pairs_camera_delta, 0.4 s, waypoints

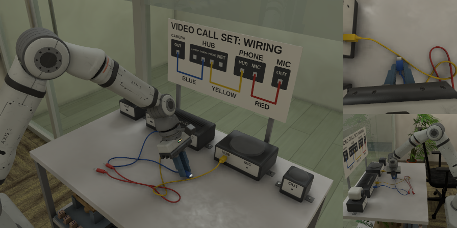R 42 181 985, 33 91 24, -59 40 -71, 17. Base. Camera 668, 1 -86 -50

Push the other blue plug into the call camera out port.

position x=-22 y=-59 z=-10 rotation rx=+0.3 ry=-5.6 rz=-3.4 grip=-9 | base forward=+0 left=+0 turn_left=+0.0
